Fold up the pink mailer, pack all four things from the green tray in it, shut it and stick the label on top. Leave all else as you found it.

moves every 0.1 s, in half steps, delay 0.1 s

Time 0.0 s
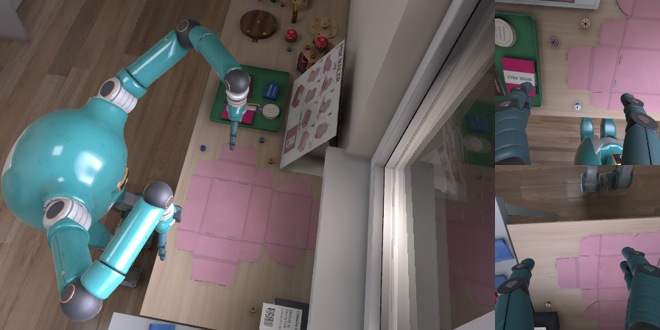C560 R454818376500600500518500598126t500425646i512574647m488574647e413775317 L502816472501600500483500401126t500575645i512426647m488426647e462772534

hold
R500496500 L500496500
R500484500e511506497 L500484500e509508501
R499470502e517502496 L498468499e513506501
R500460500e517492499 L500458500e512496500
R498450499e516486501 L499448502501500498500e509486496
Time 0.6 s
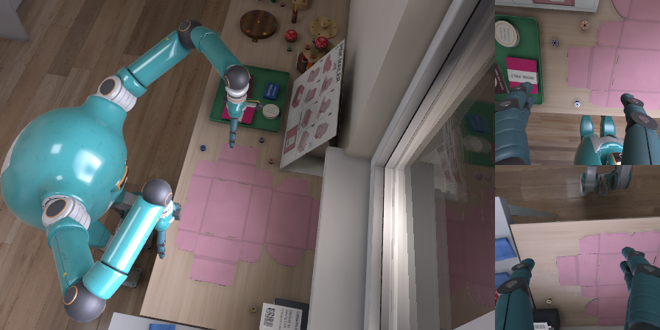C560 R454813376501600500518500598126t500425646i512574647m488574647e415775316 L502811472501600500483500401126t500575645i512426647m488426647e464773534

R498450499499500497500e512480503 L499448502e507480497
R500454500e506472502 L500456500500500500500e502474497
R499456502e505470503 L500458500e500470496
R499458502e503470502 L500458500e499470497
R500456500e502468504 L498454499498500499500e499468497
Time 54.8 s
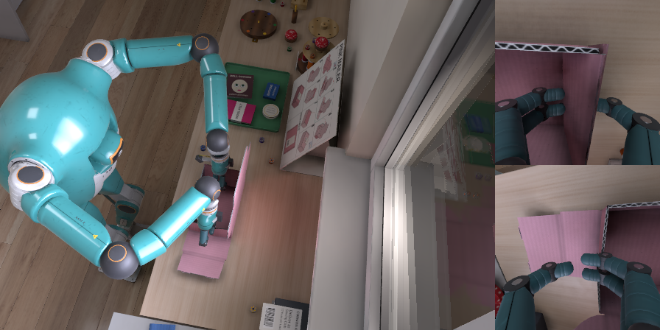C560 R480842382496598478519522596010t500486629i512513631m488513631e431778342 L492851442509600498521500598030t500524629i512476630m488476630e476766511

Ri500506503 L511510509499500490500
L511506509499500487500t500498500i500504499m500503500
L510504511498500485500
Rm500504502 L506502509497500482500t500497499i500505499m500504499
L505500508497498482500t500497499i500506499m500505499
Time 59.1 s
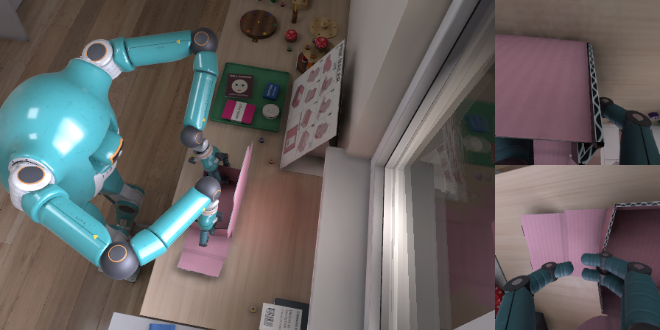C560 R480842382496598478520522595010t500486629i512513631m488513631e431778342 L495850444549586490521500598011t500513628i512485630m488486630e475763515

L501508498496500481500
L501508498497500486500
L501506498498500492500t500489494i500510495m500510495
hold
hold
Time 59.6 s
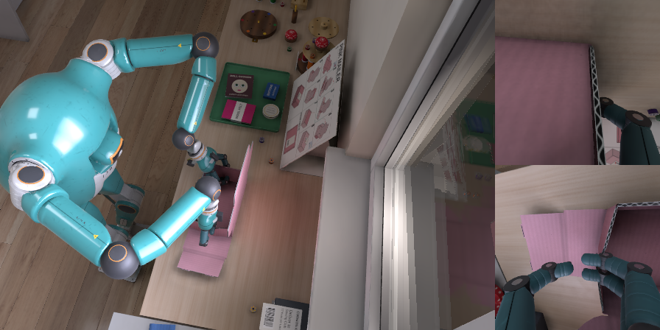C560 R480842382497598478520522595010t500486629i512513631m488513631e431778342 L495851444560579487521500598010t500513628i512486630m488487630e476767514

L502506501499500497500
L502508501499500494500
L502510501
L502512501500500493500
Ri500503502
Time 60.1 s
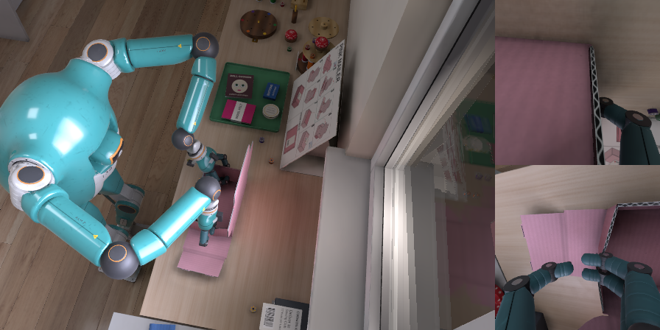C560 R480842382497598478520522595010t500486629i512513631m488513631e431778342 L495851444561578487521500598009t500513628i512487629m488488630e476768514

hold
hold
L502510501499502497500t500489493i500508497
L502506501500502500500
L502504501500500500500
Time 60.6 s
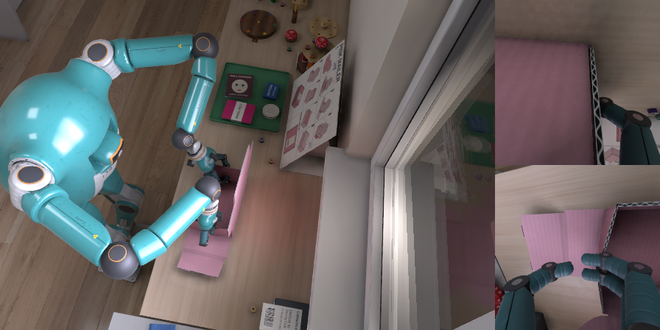C560 R480842382497598478520522595010t500486629i512513631m488513631e431778342 L495851444560579487521500598009t500513628i512487630m488488630e476768514

L502500501500500500500t500487492i500510496m500510494
L502500501502500501500
L502500501501500503500
hold
Ri500503502m500505503
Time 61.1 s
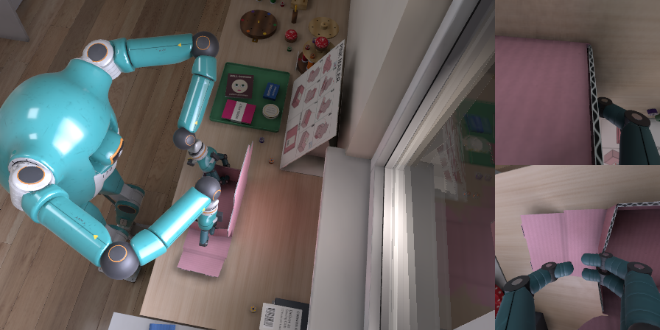C560 R480842382497598478520522596010t500486629i512513631m488513631e431778342 L495851444558580488521500598008t500512628i512487630m488488630e476767514

hold
hold
L501504498499500497500
L501508498499500494500e501502491
L501510498500500493500
L501514498500500493500
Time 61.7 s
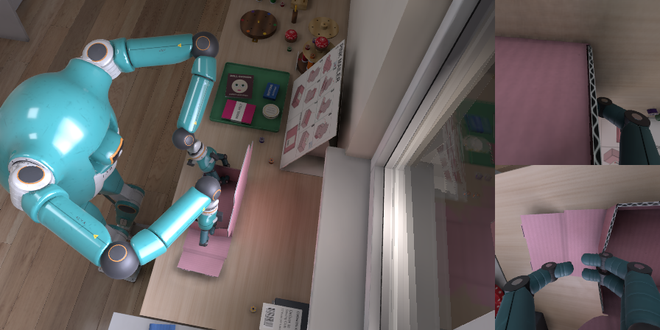C560 R480842382497597478520522595010t500486629i512513631m488513631e431778342 L495851444560579487521500598007t500512628i512487630m488488630e476767514

L501518498499500494500
Ri500502501 L501522498
L501526498t500489494i500510495
L499530497
hold
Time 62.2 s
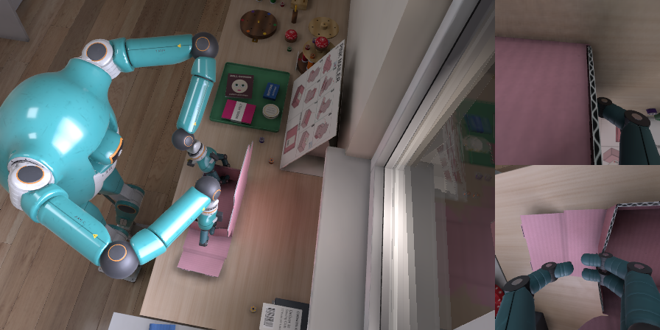C560 R480842382497597478520522595010t500486629i512513630m488513631e431778342 L496851444561579488520500598004t500512627i512490630m488490629e476767513

Ri500503502
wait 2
L500530500t500490495i500507496m500507497
Ri500503503 L500532500i500506496m500506497
L501534503t500491496
Rm500505504 Li500505497
Ri500504503 L501534503t500492496m500505497
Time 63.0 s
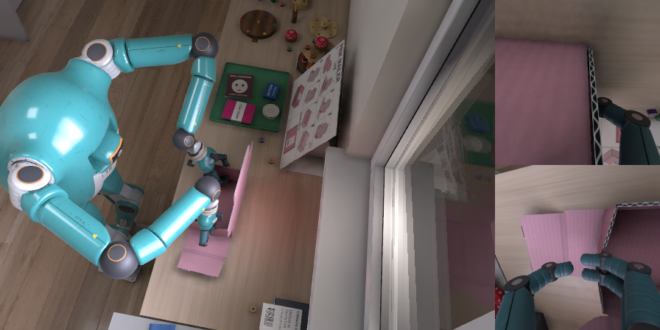C560 R480842382497598478520522595009t500486629i512512630m488513631e431778342 L495851444560579488520500598004t500512628i512491629m488490629e476767513

hold
Ri500505503
hold
Ri500506503m500504503
hold
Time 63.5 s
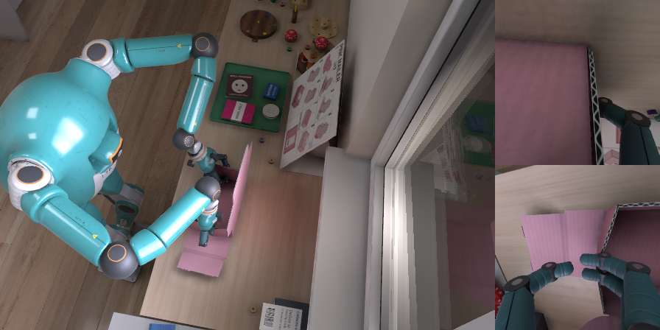C560 R480842382496597478520522595009t500486629i512511630m488513631e431778342 L495852444560579488520500598005t500512627i512491629m488490629e476767513

Li500504497
Rm500504502
Ri500506503 L502536504
L502538504
L501540506
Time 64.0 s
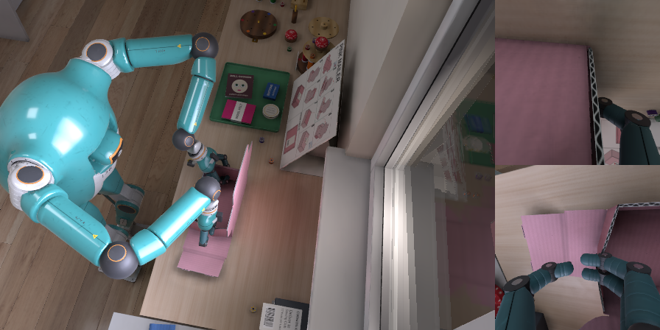C560 R480842382496597478520522595010t500486629i512512630m488513631e431778342 L495852444560579488520500598005t500512627i512490629m488490629e476767513

Ri500506503
hold
hold
L502526501498502492500t500490495i500507496m500507496
L501516498499502494500t500489494m500508496
Ri500507504m500504502 L501506498500502500500i500508496
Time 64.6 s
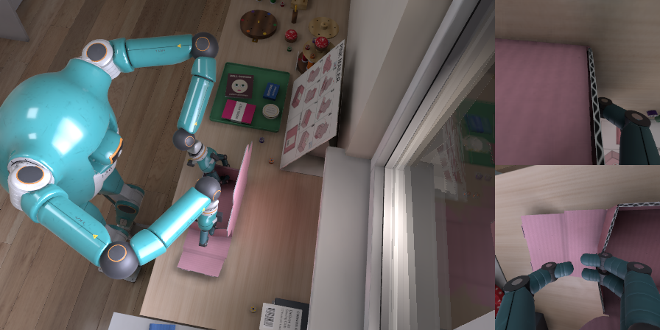C560 R480842382496598478520522595009t500486629i512512630m488513631e431778342 L495852444559580488520500598005t500512628i512491629m488490629e476767513

L501498498500502504500
L501496498501502510500i500508495m500508495
Rm500505502 L501494498504500517500
L501496498503500521500
Ri500505503 L501498498503500521500
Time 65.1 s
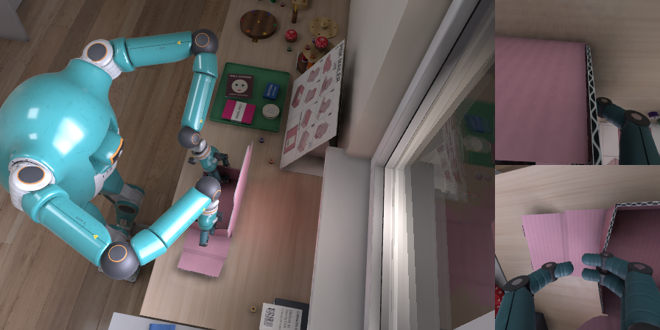C560 R480842382496597478520522595010t500486629i512514631m488513631e431778342 L495850444550586490521499598004t500511628i512490630m488490629e475765515

L501502498503500514500
Ri500504503
hold
Rm500503502
L503504499500498500500m500507498
Ri500504502 L502504501497498489500t500491494i500507495m500506498
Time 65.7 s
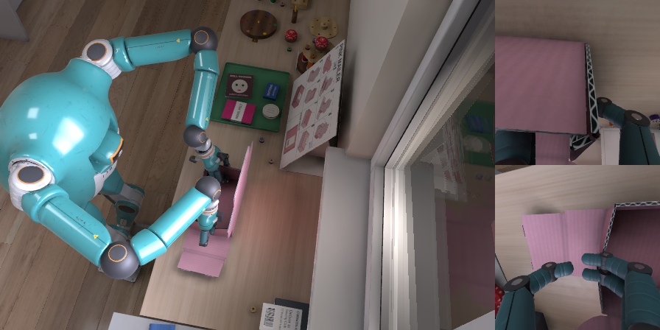C560 R480842382496597478520522595010t500486629i512514631m488513630e431778342 L495850444543590491521500598004t500512628i512490630m488490628e475763515

L503506502494500480500t500492495i500506496m500505498e502506497
Ri500503502 L502508501494500475500m500505498
L502508501494498475500t500493496i500505497
Rm500503503 L502510501496500481500
L500514500497500489500t500494496
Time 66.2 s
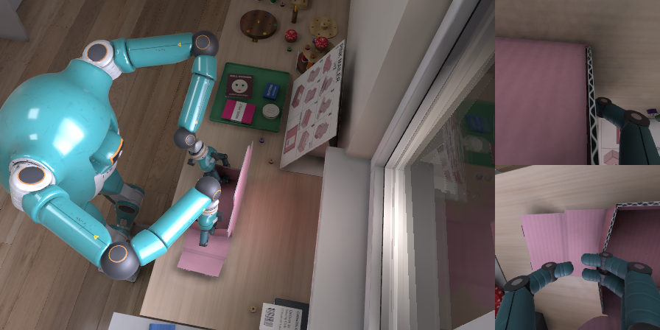C560 R480842382496598478520522595010t500486629i512513631m488513630e431778342 L495851445560579487521500598005t500511628i512490629m488489630e476766514

L500516500499500494500
L500520500t500492496i500506497m500506497
L500526500
Rm500504503 L500528500
L500528500
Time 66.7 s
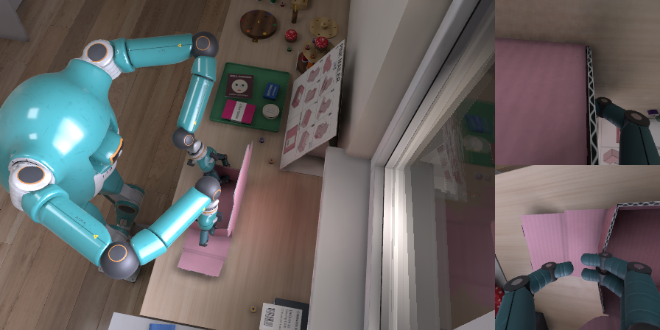C560 R480842382496597478520522595009t500486629i512513631m488512631e431778342 L495851445560579486521501598004t500511628i512490629m488490630e476767514

hold
hold
L502520501502500494500t500494498i500504499m500504498
Ri500505503 L502510501502502497500t500496499i500503500m500503499
Rm500505503 L503502499501502498500i500502500m500502499
L503494499502500501500t500497499
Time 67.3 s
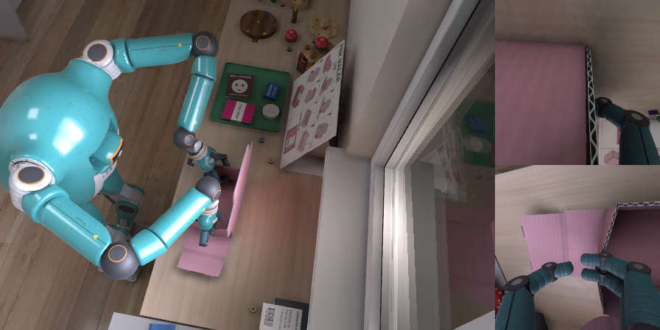C560 R480842382496598478520522595009t500486629i512512630m488512631e431778342 L495851445559580486522500598005t500512628i512490629m488490630e476767514

L508492498502500504500i500502500m500502499
L514494497501500506500t500498499m500502499
L515498495i500502499
Ri500505503m500505503 L515500495
Li500501499m500501499
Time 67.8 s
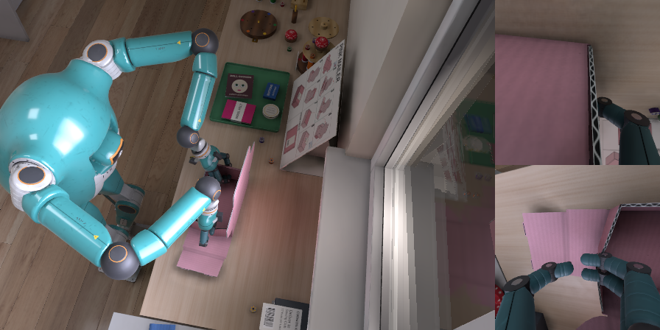C560 R480842382496597478520522595009t500486629i512512631m488512631e431778342 L497850444556582487522500598006t500512629i512490630m488489630e475765515

Ri500506503
Rm500505503 Lm500501500
hold
Lm500502500
L506508499499506497500t500495498i500503499m500504499
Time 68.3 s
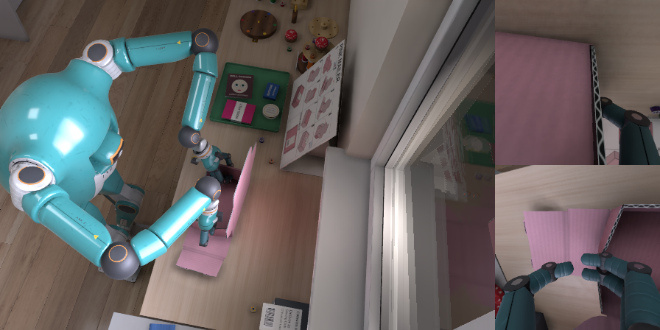C560 R480842382496597478520522595010t500486629i512513631m488513631e431778342 L498850444556582487522500598006t500513629i512490630m488489630e475765515

L507512500499512494500t500495497m500504498
L504516500498510492500
Rm500505502 L503516499498502492500t500495497
L503516499499500494500
Rm500504502 L500522500t500495498e502512494
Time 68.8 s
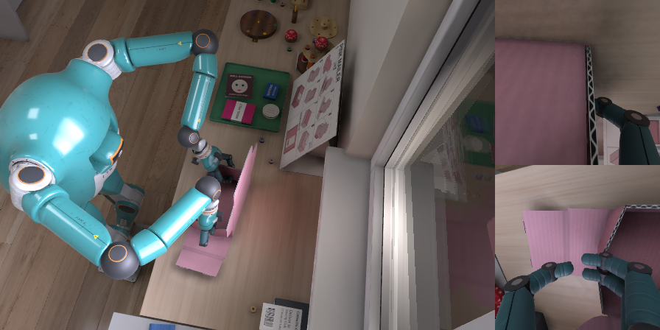C560 R480842382496597478520522595010t500486629i512513631m488514631e431778342 L499851444560578483527500596005t500512629i512490630m488490630e475767516

L502528501e502514489
Rm500503502 L502534501
Ri500504503 L500538500
Rm500502502 L500542500
hold
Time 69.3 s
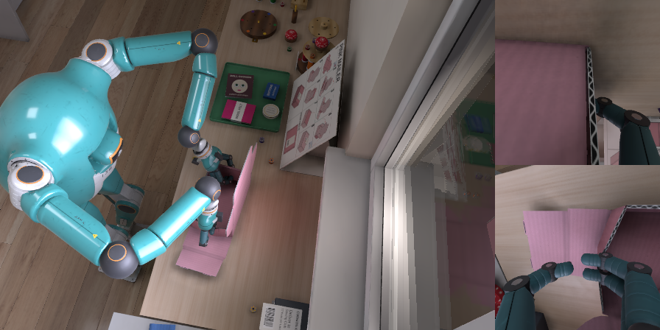C560 R480842382496597478520522595010t500486629i512512631m488514631e431778342 L499852444559579482528501596005t500512628i512490629m488490630e475766516

hold
Ri500506503
hold
Ri500507503m500502501
hold
Ri500508504 L502538501
L502528501t500496499i500501500m500502500
L502516501m500501500
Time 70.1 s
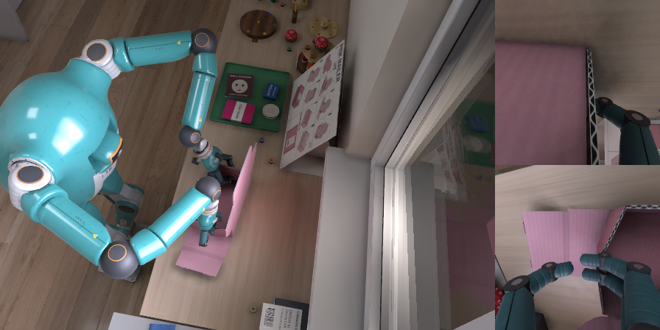C560 R480842382496597478520522595009t500486629i512512630m488513631e431778342 L499852444557580482528501596005t500513629i512491630m488490629e475766516

R499514497i500508504m500502502 L503504499502498494500t500497499
R499510497 L503494499503498499500
R499506497i500507504 L503492499502500501500t500497499
R498502499 L503492499i500501499
R497502501m500501501
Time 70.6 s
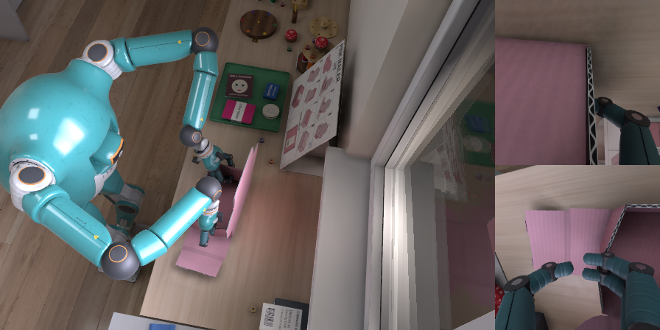C560 R480841382496597478520523595012t500486629i512516632m488514632e431778342 L499850444556581484528500596006t500513629i512490630m488489630e475765516

R499502502i500502501 Lm500501499
Ri500500501 Lt500498499
R500504500i500498500
Ri500497499m500500499
Ri500497498
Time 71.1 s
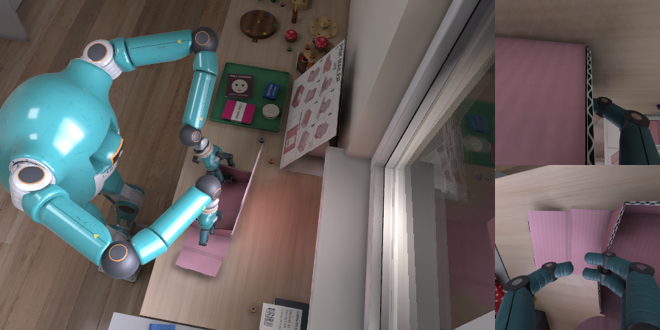C560 R480840382496597477520524595012t500486629i512517634m488514632e431777342 L499850444557581484528500596006t500512629i512489630m488489630e475764516

Ri500497498
Ri500498498
Ri500498499 L497504501
Ri500499499
hold
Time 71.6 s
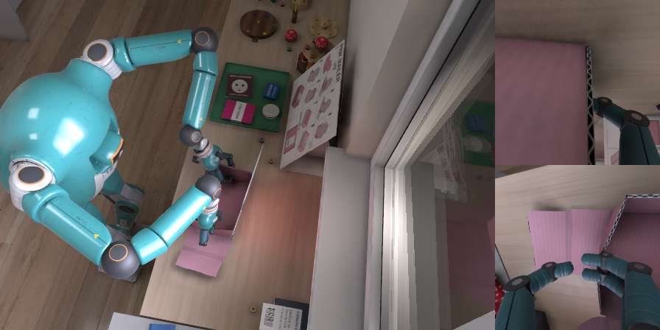C560 R480841382495597477520524595010t500486629i512513631m488513630e431777342 L499850444557581484528500596006t500512629i512489630m488489630e475764516

Rm500500501
hold
hold
hold
R500508500 L499506502499500497500t500496498i500503499m500503499
R500510500 L499508502499500494500t500493496i500505497m500505497
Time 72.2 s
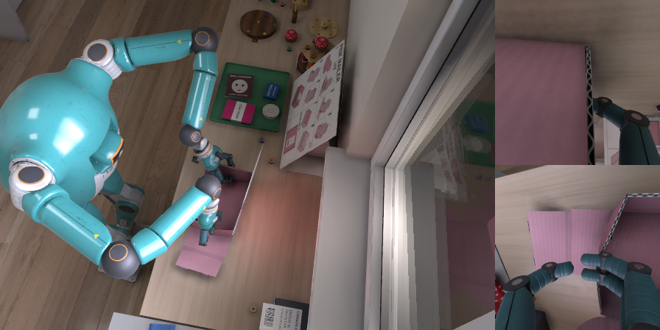C560 R480841382496597477520524595009t500486629i512513630m488512630e431777342 L499850444557581484528500596006t500512629i512489630m488489630e475764517

Ri500501501 L500512500499500494500t500492495i500506497m500506497
Rm500502501 L500512500499500494500m500506497
L501514498499500494500i500506497
Ri500502502m500503501 L500518500
R501508498 L500522500t500493496
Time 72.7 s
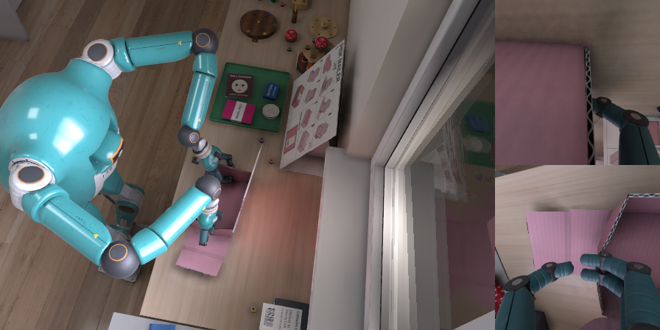C560 R480841382496597477520523595008t500486629i512512630m488512630e431777342 L499851445559579483528500596004t500511629i512490630m488490630e475766517

Ri500503502 L500526500
Rm500503502 L500528500
Ri500503502 L500530500
hold
Rm500503502
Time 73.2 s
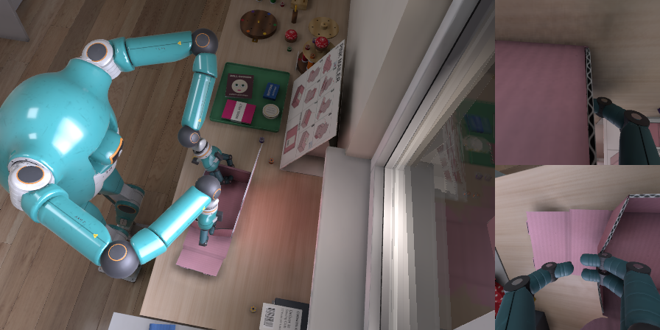C560 R480841382496597477520523595009t500486629i512512630m488512630e431778342 L499852444558579483528500596005t500512628i512490630m488490630e475767517

Ri500504502
hold
hold
L501532503
Ri500505503m500504503 L501534503
L501538503
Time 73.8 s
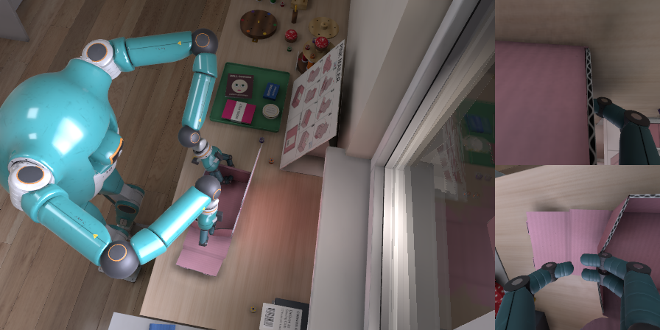C560 R480841382496597477520523595009t500486629i512512630m488513630e431778342 L499852444558579483528501596004t500512628i512490630m488490630e475767517

L501540503
hold
hold
hold
R502490501t500492500i500513501m500512501 L502534504
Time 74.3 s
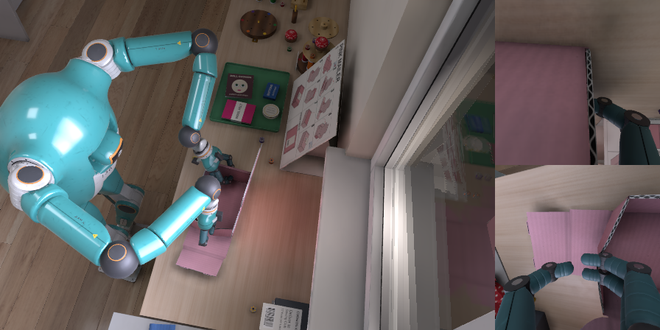C560 R480841382496597477520523595010t500486629i512513631m488513631e431778342 L499852444558580483528501596005t500512628i512491629m488490629e475767517

R501470498500500500500t500487501i500518501m500517500 L502530504
R500452493508502498500i500515499m500512499 L502526504
R493452484521504497500i500504499m500504499e468472461 L502524504
R487472475536508492500t500498500i500498499m500499499 Le503516492
R480500464545510488500m500498499 L502524504
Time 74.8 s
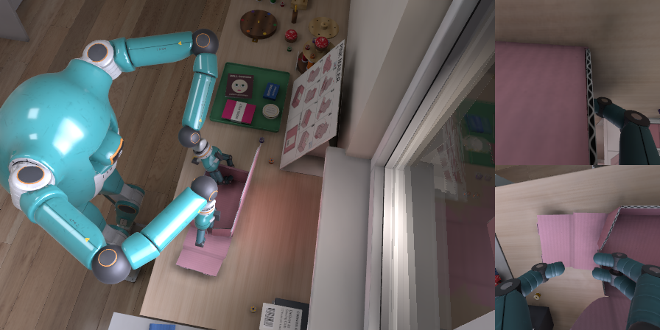C560 R478832380498599488522513597037t500474630i512528631m488527631e428773338 L499852444558580483528501596004t500512628i512491629m488490629e475767517

R477530443542510489500
R475556427533506492500m500499500
R479566425522504495500
R484568435514502497500
R492564457511500497500
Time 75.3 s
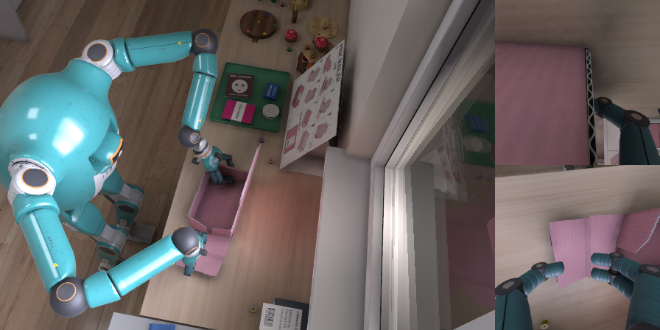C560 R472843365506598518528481594035t500474630i512526631m488525631e405779320 L499852444558580483528500596004t500512628i512490630m488490629e475766516

R496560476511500497500
R503546502508500498500
R508528521508500498500
R510500530511500497500
R510476530515500495500
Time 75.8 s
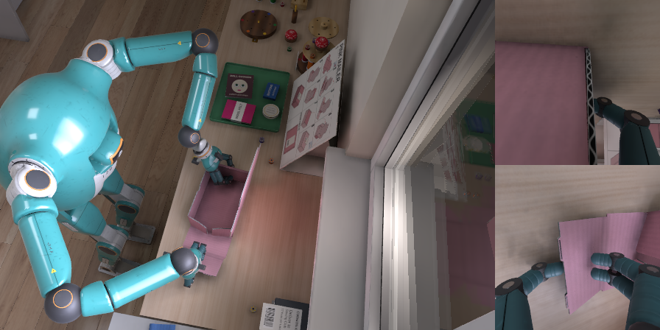C560 R471854363508596527527472592035t500474630i512526631m488525631e400785318 L499852444558580483528500596004t500512628i512490630m488490629e475766516

R511450528524500492500e488486493
R511434528532500490500e479484489
R512428529537500490500t500500499e478490491
R514432535537500490500
R516438543540500490500t500501499
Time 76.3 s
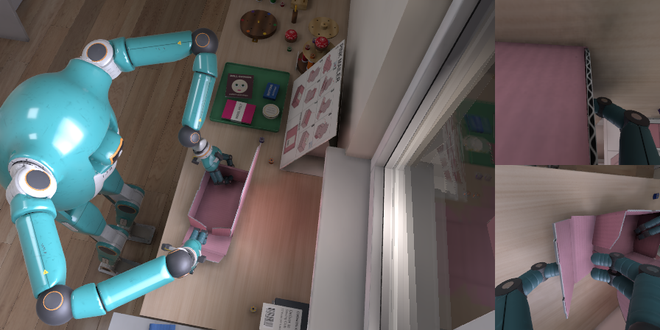C560 R474836373517583554523444579036t500473630i512526631m488525631e396783316 L499852445558580482528501596004t500512628i512490630m488490629e475766517

R516446550540500490500
R519454559542500489500
R521462565545498488500t500502499
R521474568546500487500e508552510
R523484569545500486500e509560515
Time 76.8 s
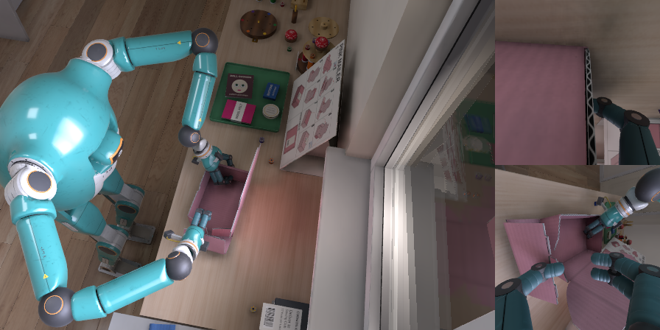C560 R479824388523557579516418555034t500474629i512526631m488525631e396789316 L499852444558580482528501596004t500512628i512490630m488490629e475766517

R520494558537500490500t500501500
R517500541528502494500
R509504520515502495500t500500501
Rt500499501
hold
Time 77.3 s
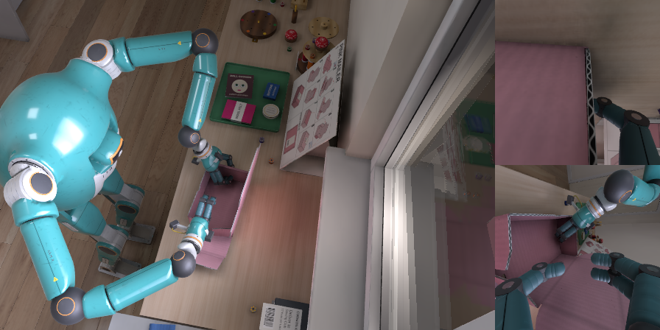C560 R482822400527534590509406533034t500475629i512526631m488525631e398802320 L499852444558580483528500596004t500512628i512490630m488490630e475766516

hold
R503504499
hold
R504506500
R504506500
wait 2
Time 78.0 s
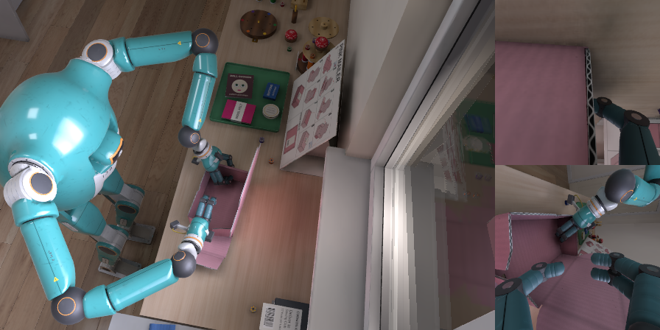C560 R482822400527534590509406533034t500474630i512526631m488525631e398803320 L499852444558580483528500596004t500512628i512490630m488490630e475766516

R499510487484500507500t500507500i500493500m500493500
R495518473466498512500
R492522464453498515500t500502499i500498499m500498499
R489530458444500517500t500500499i500497500m500497500
R488532455439500518500t500506500i500495500m500495500
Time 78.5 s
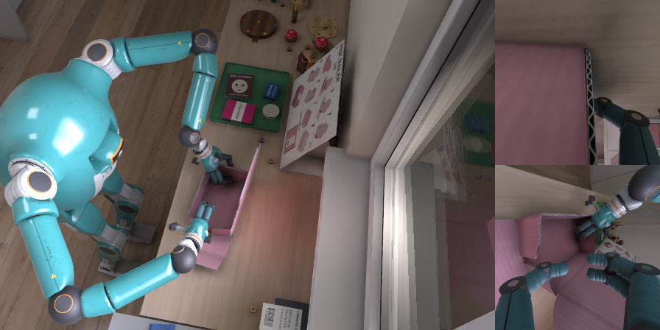C560 R480827394523559578517419556025t500479629i512520631m488520630e399794318 L499852444558580483528500596004t500512628i512490630m488490630e475766516

R488532455437500517500t500505500i500495500m500495500e529434506
R490530456437500517500i500495500m500495500e536444513
R489530458438500520500t500503500i500496500m500496500e543458522
R490530463440500521500e550470529
R494530468440500517500t500499499i500499499e555476537
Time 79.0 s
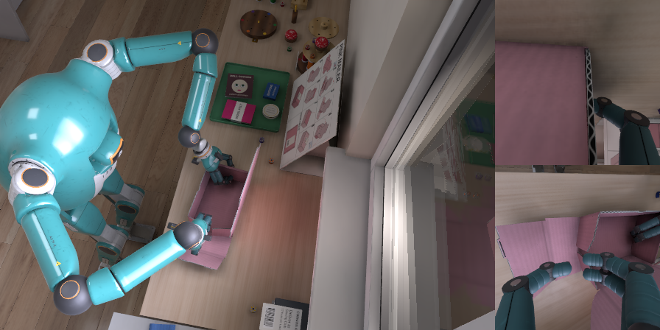C560 R476836379508596528527471592012t500485630i512514631m488513631e410777322 L499852444558580483528500596004t500512628i512490630m488490630e475766516

R495536473444500517500t500502498i500496498m500496498
R498536480453500515500t500500499i500499500m500499500
R499544497470500510500t500503499i500498499m500498499
R505542518486500503500t500501501i500501501m500502501
R513530539
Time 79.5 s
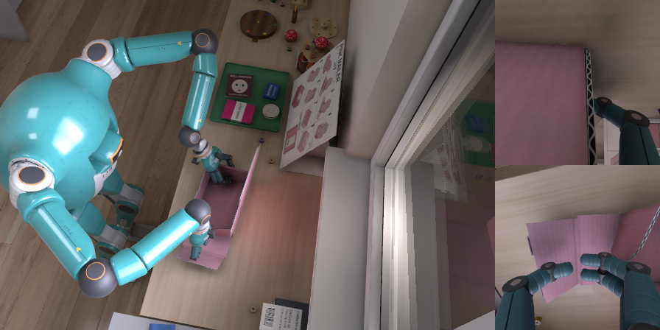C560 R475845375498600494529507596009t500486628i512512630m488511630e420776330 L499852444558580483528500596004t500512628i512490630m488490630e475766516

R519514557
R522506563503500499500
R521504565i500501500
R518504554503500499500
R514504542
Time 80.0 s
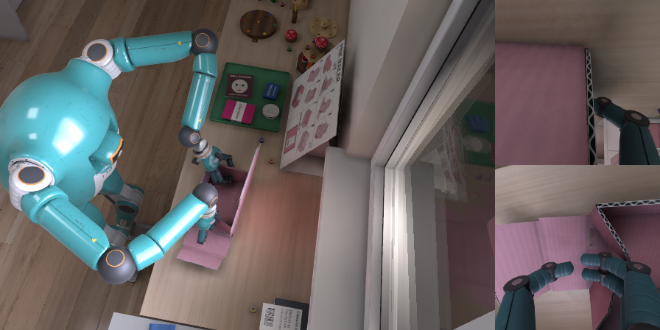C560 R480848390498600494529506596009t500486629i512512630m488513630e429780340 L499852444558580483528500596004t500512628i512490630m488490630e475766516

R508502524i500501500
R504498509503500499500e505492503
R503488499
R500474496506500499500
R501460491508500498500
